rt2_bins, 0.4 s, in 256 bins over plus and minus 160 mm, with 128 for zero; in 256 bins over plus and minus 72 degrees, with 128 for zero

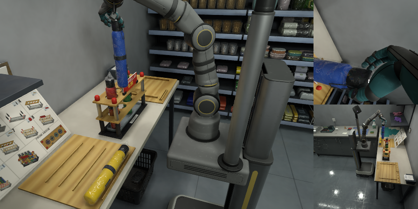R 423 24 1387, -8 -65 -76, 98 -17 5, 48, tips 13 8 104, 18 68 106, 3 70 105. Base. Camera 15 769 1524, 27 -82 -51, -95 -31 -2

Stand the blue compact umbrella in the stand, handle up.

0 125 57 130 128 128 128 149 128 128 128 128 128 128 128 128 128 128 128 128
